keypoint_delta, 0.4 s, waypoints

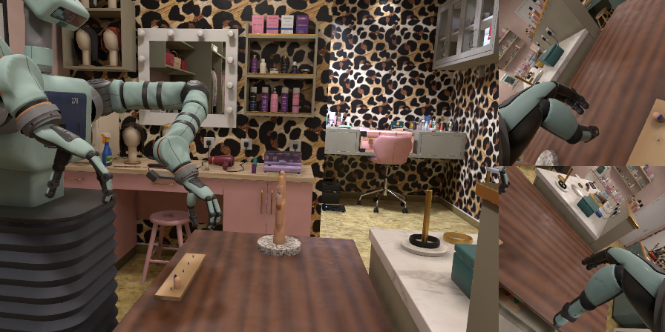R -272 152 628, 0 100 0, 99 0 -12, 81, tips 13 -10 103, 18 89 104, 3 90 105. L -105 292 937, 6 100 -3, -88 7 47, 31, tips 13 -18 104, 20 -61 105, 6 -61 106. Base. Camera 443, 0 15 99, 100 -3 0

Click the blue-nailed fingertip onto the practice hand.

R500500500 L443579438501501500501500500t500500500i500500500 B500500500
